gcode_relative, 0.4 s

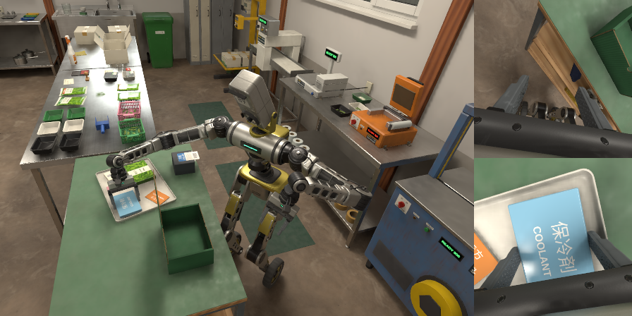R 568 -376 869, 13 32 -94, 93 -38 0, 100. L 384 288 1018, 37 -20 -91, 7 -97 24, 72. Base. Camera 1107 605 1880, -67 -46 -58, -59 80 5

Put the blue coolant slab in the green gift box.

T1 G91 G1 X-13.7 Y10.3 Z34.7 A-0.3 B-0.3 C-0.5 S96.0
